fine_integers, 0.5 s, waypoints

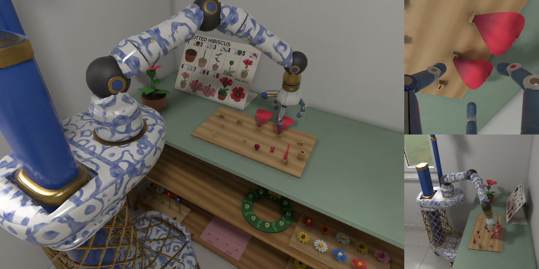R 568 -366 105, 26 2 -96, 96 0 26, 90, tips 0 -53 146, 46 26 147, -46 26 147. Camera -336 -548 669, 67 43 -61, 54 -84 0
56848,-36628,10450,20855,20906,3052,8967,0,-5282,14642,4560,2622,14680,-4602,2648,14678

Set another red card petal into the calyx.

56270,-36483,6886,20722,20962,3056,8955,0,-5295,14641,4550,2622,14687,-4572,2650,14601
